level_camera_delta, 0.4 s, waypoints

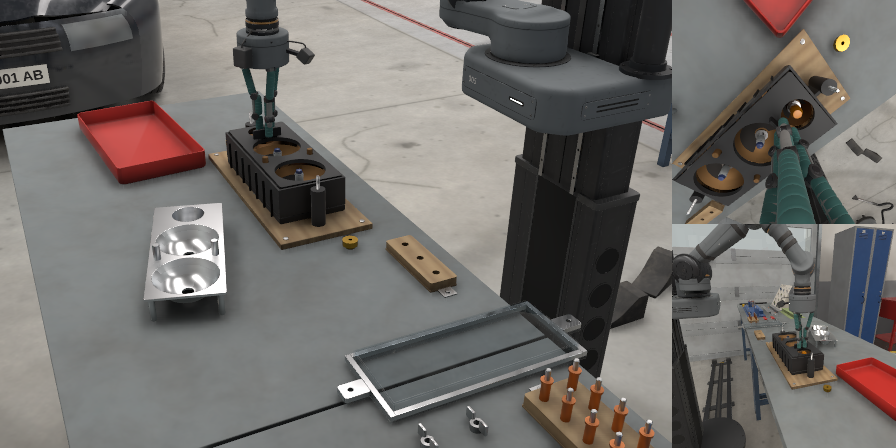R -144 563 1434, -1 100 0, -43 0 90, 11. Base. Camera 667, 0 48 88, 100 0 0

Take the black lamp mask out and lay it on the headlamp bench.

R503452489500502499489 B500500500
